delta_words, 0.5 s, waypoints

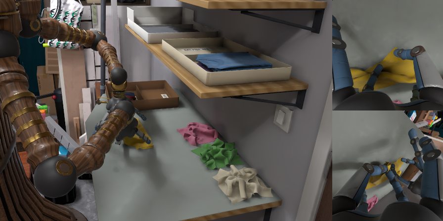R -187 690 1264, -15 72 68, 22 -64 73, 0, tips 0 -14 178, 116 0 177, 0 5 174, -129 0 171. L -209 733 1397, 1 100 0, -64 1 77, 53, tips 0 37 179, 146 0 158, 0 -36 178, -146 0 157. Camera 1552, 1 41 91, 100 -3 0

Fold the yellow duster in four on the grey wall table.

R right 0t500527481i501500499m500470475r500500500 L right 2 down 3 near 3 tipaway 0 close 13t500491500i500500500m500506500r500500500
